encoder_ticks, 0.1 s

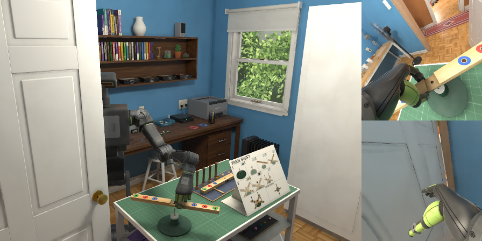R joints 67 78 -8 139 -111 87 -74, 392 -282 535, 70 51 -50, 69 -66 29, 96, tips 15 -12 123, 21 106 124, 4 106 125, -13 107 122, -28 104 102. L joints 55 20 2 53 37 -83 -40, 648 333 130, -3 -4 -100, -87 49 0, 29, tips 15 -23 124, 22 -67 125, 7 -67 125, -10 -43 56, -22 -42 51. Torso joints 461. Base. Camera 1803 33 886, -93 24 -27, 25 97 1
2814,2936,1953,3628,783,3036,1207,96,15,-12,123,21,106,124,4,106,125,-13,107,122,-28,104,102,2670,2281,2072,2646,2472,1107,1589,29,15,-23,124,22,-67,125,7,-67,125,-10,-43,56,-22,-42,51,461,0,0,2048

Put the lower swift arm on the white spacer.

2813,2936,1953,3629,783,3036,1207,96,15,-12,123,21,106,124,4,106,125,-13,107,122,-28,104,102,2674,2280,2071,2628,2473,1112,1583,15,20,-68,103,20,-45,116,5,-45,114,-11,-43,56,-22,-42,50,461,0,0,2048
